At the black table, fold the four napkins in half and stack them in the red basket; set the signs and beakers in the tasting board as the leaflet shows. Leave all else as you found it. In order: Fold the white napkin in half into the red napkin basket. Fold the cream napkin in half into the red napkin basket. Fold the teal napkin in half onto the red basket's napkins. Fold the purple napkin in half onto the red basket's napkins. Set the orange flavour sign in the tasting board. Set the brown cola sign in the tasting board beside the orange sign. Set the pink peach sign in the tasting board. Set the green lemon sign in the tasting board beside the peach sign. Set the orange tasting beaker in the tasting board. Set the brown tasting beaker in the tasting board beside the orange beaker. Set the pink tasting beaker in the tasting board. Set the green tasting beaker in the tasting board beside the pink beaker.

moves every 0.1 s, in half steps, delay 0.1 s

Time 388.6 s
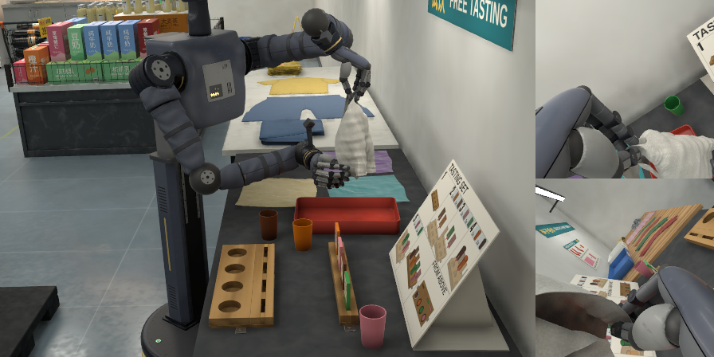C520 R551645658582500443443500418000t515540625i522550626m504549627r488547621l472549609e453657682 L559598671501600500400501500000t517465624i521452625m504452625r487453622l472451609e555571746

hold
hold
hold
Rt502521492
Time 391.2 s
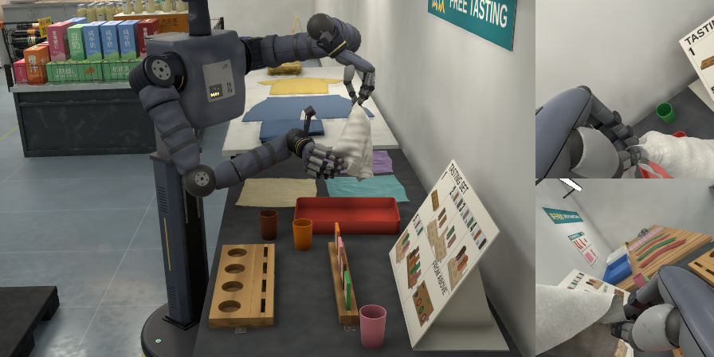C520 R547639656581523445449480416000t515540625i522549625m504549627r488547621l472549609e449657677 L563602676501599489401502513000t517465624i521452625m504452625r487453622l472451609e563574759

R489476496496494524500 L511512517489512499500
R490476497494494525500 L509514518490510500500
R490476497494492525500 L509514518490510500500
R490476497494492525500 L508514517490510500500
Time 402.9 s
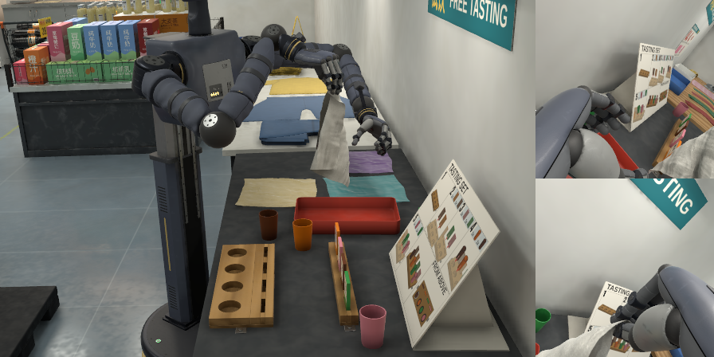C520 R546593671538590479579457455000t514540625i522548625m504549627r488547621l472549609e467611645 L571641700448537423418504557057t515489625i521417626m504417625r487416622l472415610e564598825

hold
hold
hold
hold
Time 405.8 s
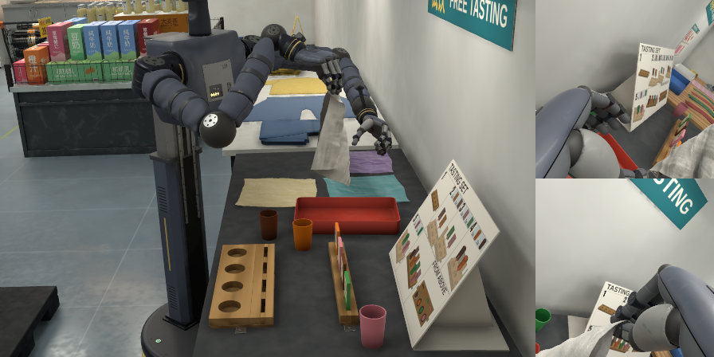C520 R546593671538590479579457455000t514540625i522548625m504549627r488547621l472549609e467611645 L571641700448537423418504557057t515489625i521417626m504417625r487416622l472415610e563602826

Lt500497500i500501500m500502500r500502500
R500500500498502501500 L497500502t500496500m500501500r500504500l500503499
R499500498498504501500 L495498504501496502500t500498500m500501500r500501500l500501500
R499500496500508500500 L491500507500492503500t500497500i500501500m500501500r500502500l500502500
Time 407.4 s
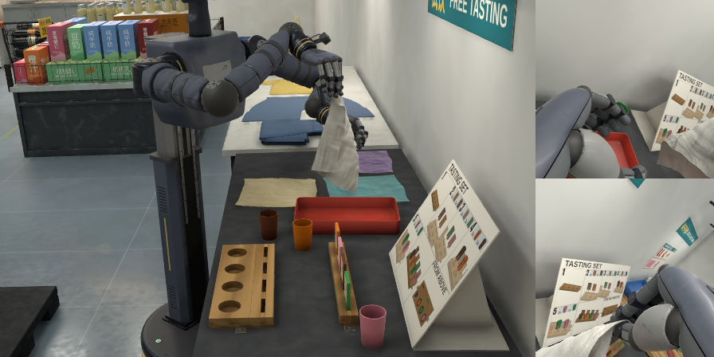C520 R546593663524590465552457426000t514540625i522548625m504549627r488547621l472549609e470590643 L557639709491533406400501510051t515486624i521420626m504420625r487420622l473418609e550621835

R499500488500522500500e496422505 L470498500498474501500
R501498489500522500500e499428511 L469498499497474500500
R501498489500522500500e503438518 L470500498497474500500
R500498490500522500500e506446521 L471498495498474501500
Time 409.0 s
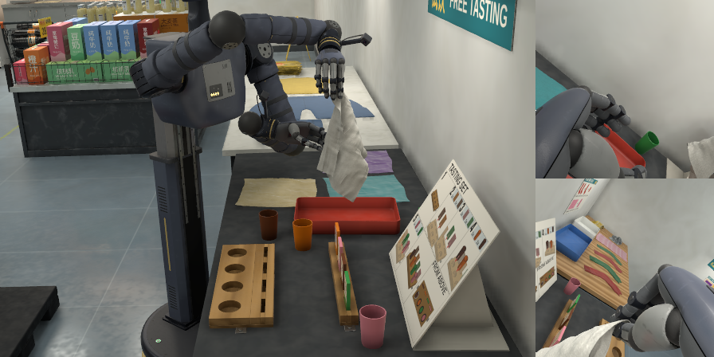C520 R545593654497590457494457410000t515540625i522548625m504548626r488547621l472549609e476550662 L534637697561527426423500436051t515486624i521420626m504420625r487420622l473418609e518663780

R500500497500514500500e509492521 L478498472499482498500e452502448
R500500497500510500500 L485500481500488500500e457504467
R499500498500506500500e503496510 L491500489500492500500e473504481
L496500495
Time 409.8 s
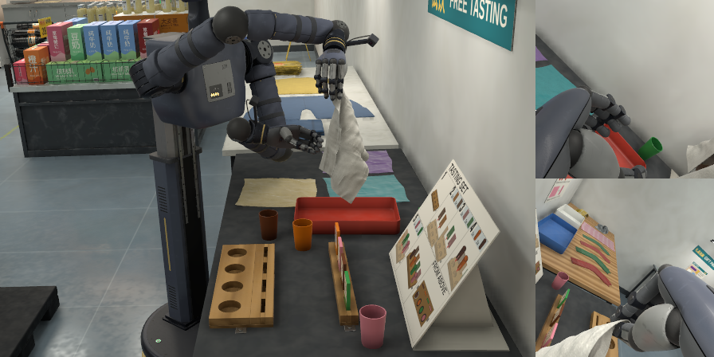C520 R545593653493590458485457411000t515540625i522548625m504548626r488547621l472549609e478548667 L530637691571526435432500427051t515486624i521420626m504420625r487420622l473418609e507663767

hold
hold
hold
hold
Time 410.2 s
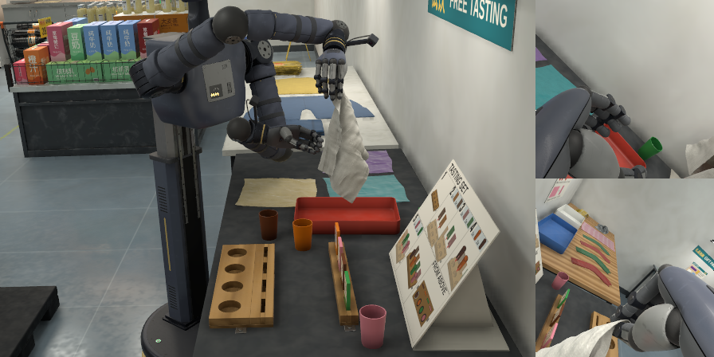C520 R545593653493590458485457411000t515540625i522548625m504548626r488547621l472549609e478548667 L530637691571526434432500427051t515486624i521420626m504420625r487420622l473418609e507663767

hold
L502500499
L504498499
L512496499499500498500
L518496497
L522496496498500497500
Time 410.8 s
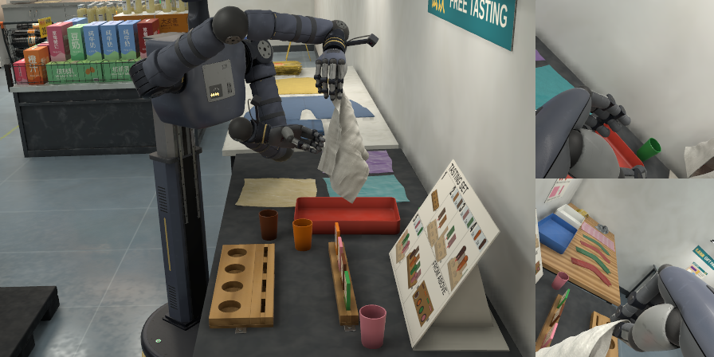C520 R545593653493590458485457411000t515540625i522548625m504548626r488547621l472549609e478548667 L532636691571525434432500427051t515486624i521420626m504420625r487420622l473418609e508663767

L525494496e499502506
L524494494498500497500e492504506
L522494493498500497500e492502503
L522494493498500497500
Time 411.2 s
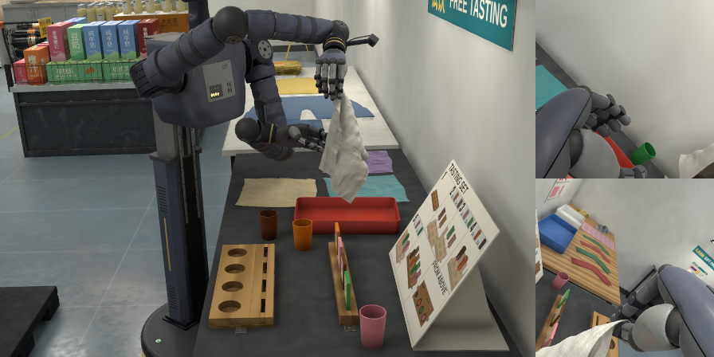C520 R545593653493590458485457411000t515540625i522548625m504548626r488547621l472549609e478548667 L537635690571523434432500427051t515486624i521420626m504420625r487420622l473418609e508663768

L524494492496500498500
L524494489498500497500
L523494487498500497500e499498496
L520494487e504496492
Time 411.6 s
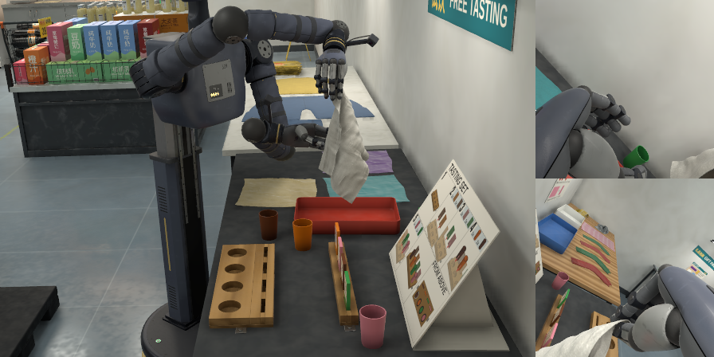C520 R545593653493590458485457411000t515540625i522548625m504548626r488547621l472549609e478548667 L542634687572520434432500427051t515486624i521420626m504420625r487420622l473418609e509663767

L518494484498500497500e517492489
L515494481e525488483
L511496479499500498500e521486481
L504498476e517486479
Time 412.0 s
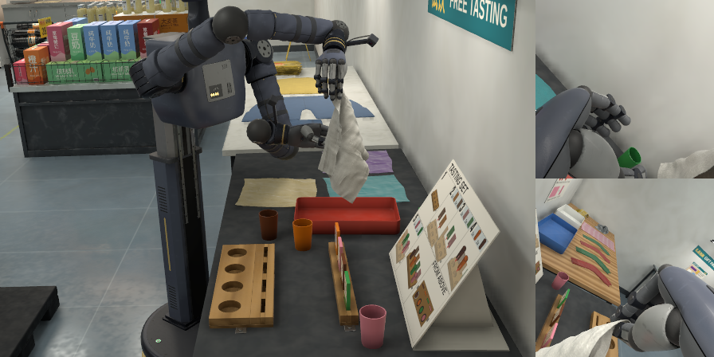C520 R545593653493590458485457411000t515540625i522548625m504548626r488547621l472549609e478548667 L546633683572518433432500426051t515486624i521420626m504420625r487420622l473418609e512661765

L496498475e513486477
L489500476e509486475
L487500477e507486477
L487500477e507486477
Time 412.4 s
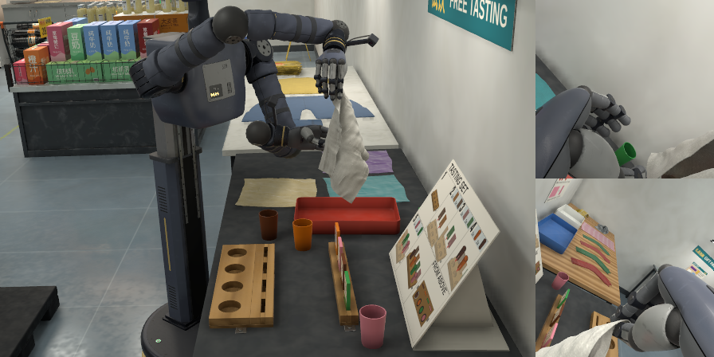C520 R545593653493590458485457411000t515540625i522548625m504548626r488547621l472549609e478548667 L545632678572517433432500426051t515486624i521420626m504420625r487420622l473418609e515658760

L487500477e504486476
L487500477e504486476
L489500476e504486476
L499500476e507484477
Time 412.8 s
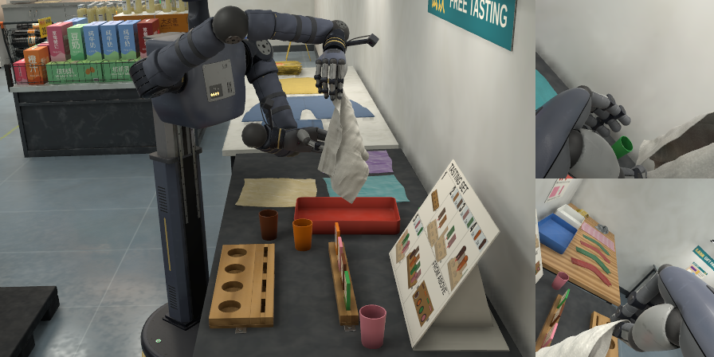C520 R545593653493590458485457411000t515540625i522548625m504548626r488547621l472549609e478548667 L542633673573517433432500426051t515486624i521420626m504420625r487420622l473418609e516655755

L507500477500498500500e511482479
L513500480e514484482
L513500487e516486488
L511498491e517486492
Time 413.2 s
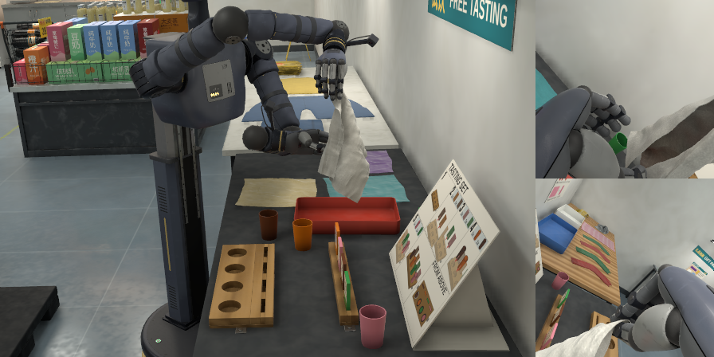C520 R545593653493590458485457411000t515540625i522548625m504548626r488547621l472549609e478548667 L544633668573517434433500426051t515486624i521420626m504420625r487420622l473418609e518652750

L508498497500498500500e514488495
Le508494497
hold
L500500500
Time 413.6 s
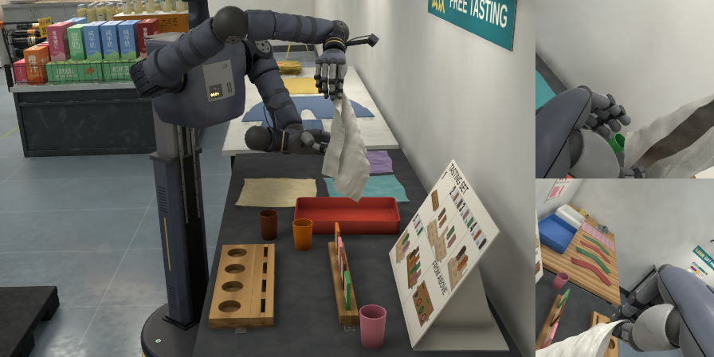C520 R545593653493590458485457411000t515540625i522548625m504548626r488547621l472549609e478548667 L545633668574517435434500425051t515486624i521420626m504420625r487420622l473418609e521649749

hold
hold
hold
hold
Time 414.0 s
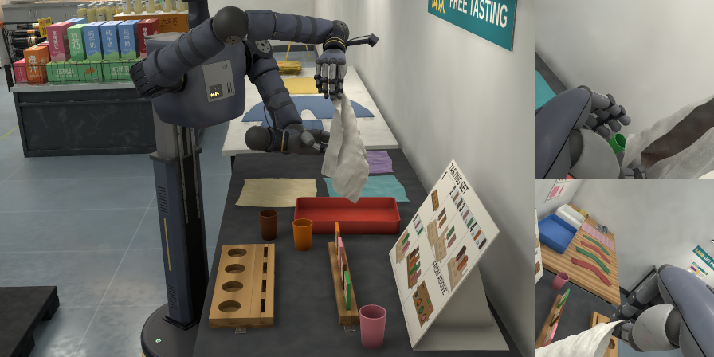C520 R545593653493590458485457411000t515540625i522548625m504548626r488547621l472549609e478548667 L545633668574517435434500425051t515486624i521420626m504420625r487420622l473418609e521649749

hold
hold
hold
hold
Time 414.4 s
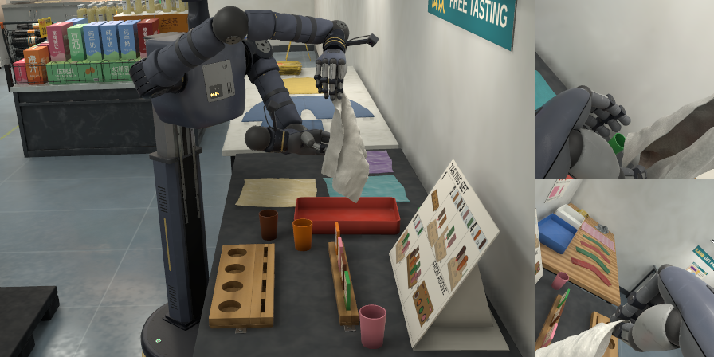C520 R545593653493590458485457411000t515540625i522548625m504548626r488547621l472549609e478548667 L545633668574517435434500425051t515486624i521420626m504420625r487420622l473418609e521649749

hold
hold
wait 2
L503500498e506494498
L505500494e512490493
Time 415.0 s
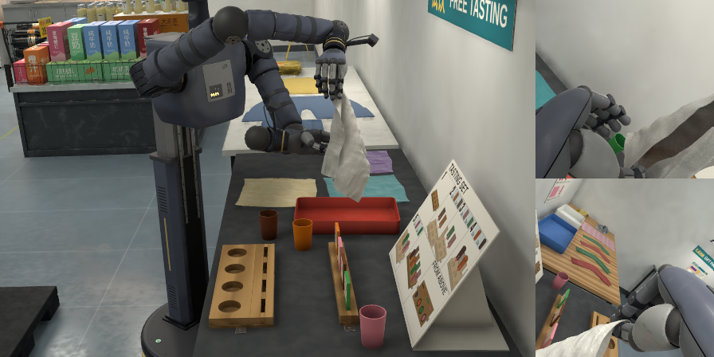C520 R545593653493590458485457411000t515540625i522548625m504548626r488547621l472549609e478548667 L545633668574517435434500425051t515486624i521420626m504420625r487420622l473418609e521649749

L508500491500498500500e513486490
L510500490e511484489
L511500489500498500500e510484487
L510500490500496500500e510486487
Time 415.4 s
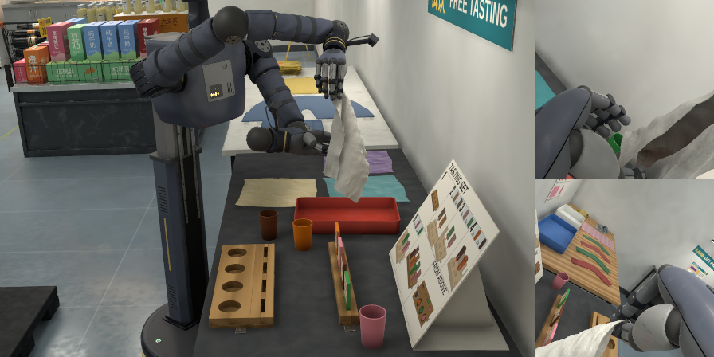C520 R545593653493590458485457411000t515540625i522548625m504548626r488547621l472549609e478548667 L547633666574517435434500424051t515486624i521420626m504420625r487420622l473418609e523647747

L508500491e509486488
L507500492e509486493
Le508492497
hold
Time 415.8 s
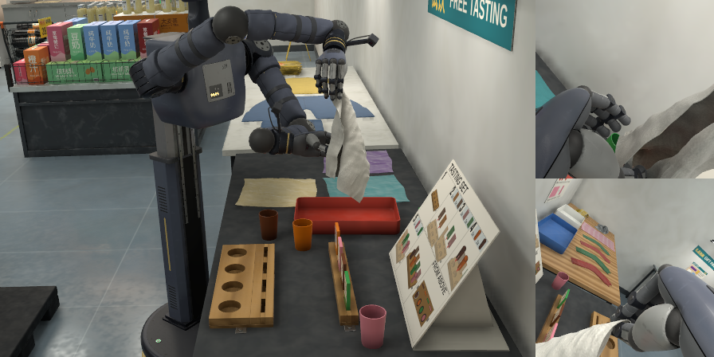C520 R545593653493590458485457411000t515540625i522548625m504548626r488547621l472549609e478548667 L549633664576517437436500423051t515486624i521420626m504420625r487420622l473418609e525644745

hold
hold
hold
Lt500495500i500505500m500505500r500505500l500504500
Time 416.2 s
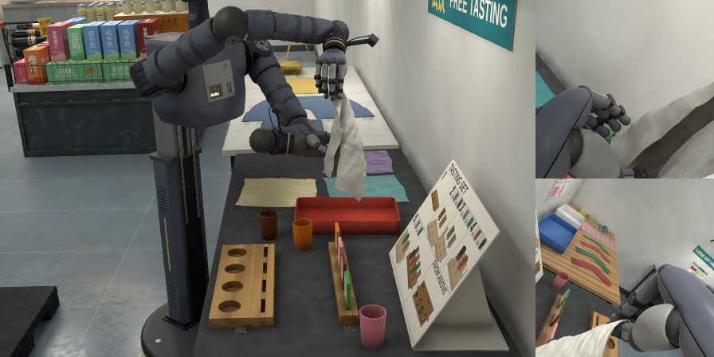C520 R545593653493590458485457411000t515540625i522548625m504548626r488547621l472549609e478548667 L549633664576517437436500423051t515486624i521420626m504420625r487420622l473418609e525643745

hold
Lt500495500i500506500m500505500r500505500l500504500
Lt500496500i500506500m500505500r500505500l500504500
Lt500496500i500506500m500505500r500506500l500505500
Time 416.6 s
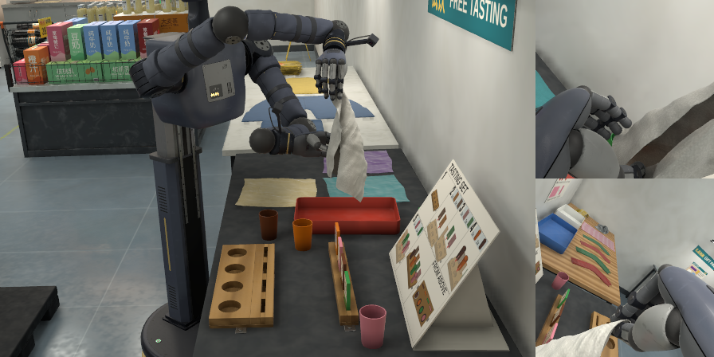C520 R545593653493590458485457411000t515540625i522548625m504548626r488547621l472549609e478548667 L549633664576517437436500423041t515481624i521425626m504425625r487425622l472422609e525643745

Lt500496500i500506500m500505500r500506500l500504500
Lt500496500i500506500m500505500r500506500l500505500
Lt500496500i500506500m500505500r500506500l500505500
Lt500496500i500506500m500505500r500506500l500505500
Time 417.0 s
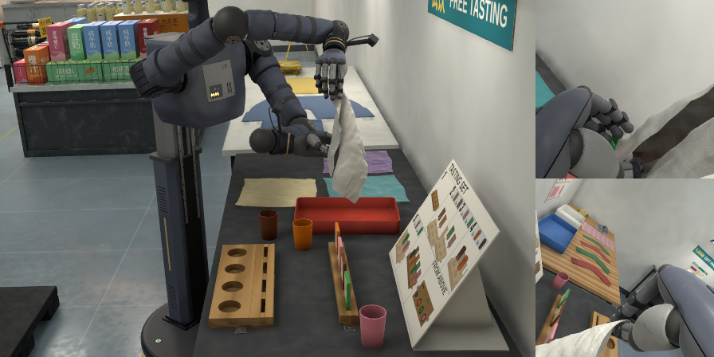C520 R545593653493590458485457411000t515540625i522548625m504548626r488547621l472549609e478548667 L549633664576517437436500423030t515477624i521433626m504432625r487432622l472428609e525643745

Lt500496500i500506500m500505500r500506500l500505500
Lt500495500i500506500m500505500r500506500l500505500
Lt500495500i500506500m500505500r500506500l500505500
Lt499495500i500507500m500506500r500506500l500505500
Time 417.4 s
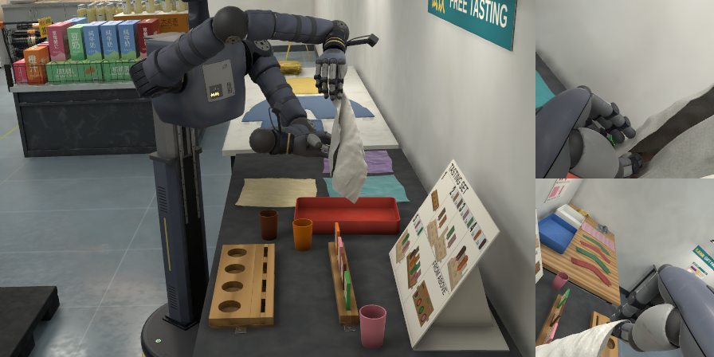C520 R545593653493590458485457411000t515540625i522548625m504548626r488547621l472549609e478548667 L549633664576517437436500423018t516472624i521441626m504438626r487440622l472434609e525643745

Lt499495500i500507500m500506500r500506500l500506500
Lt500495500i500507499m500506500r500506500l500506500
Lt500495500i500507498m500506500r500506500l500506500
Lt500495500m500506500r500506499l500506500
